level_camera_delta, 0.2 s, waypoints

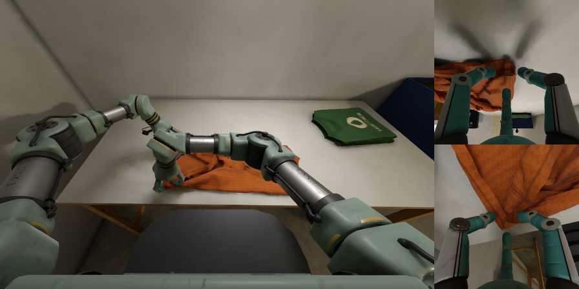R -198 548 283, -21 98 0, 49 10 -86, 44, tips 0 -30 147, 26 15 147, -26 15 147. L -206 547 502, 42 91 0, -46 21 87, 45, tips 0 31 147, 26 -15 146, -26 -15 146. Base. Head 0 48. Camera 1389, 0 75 67, 100 0 0

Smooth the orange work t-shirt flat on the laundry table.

R498495500t500500500i500500500m500500500 L497496500500500500499t500499500i500500500m500500500 B500500500 E500500
